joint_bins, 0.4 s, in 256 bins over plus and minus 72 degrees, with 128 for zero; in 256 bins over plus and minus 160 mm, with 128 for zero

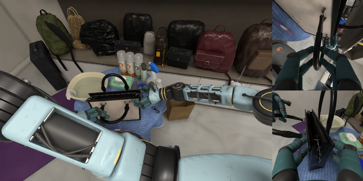R joints 87 -21 -123 54 27 21 161, 415 343 686, -7 92 -37, 100 7 0, 45, tips 19 -32 131, 19 30 131, -19 34 131, -19 -33 131. L joints -1 133 -80 111 -141 -75 42, 254 448 722, 59 -67 -46, 55 -8 83, 10, tips 19 13 131, 19 -13 131, -19 -12 131, -19 13 131. Torso joints 439. Camera 25 210 1265, 59 20 -78, 24 -97 -6

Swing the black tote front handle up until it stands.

128 128 128 128 128 128 128 70 128 128 128 128 128 128 128 128 128 128 128 128 120 133 136 124 134 119 164 23 128 128 128 128 128 128 128 128 128 128 128 128 128
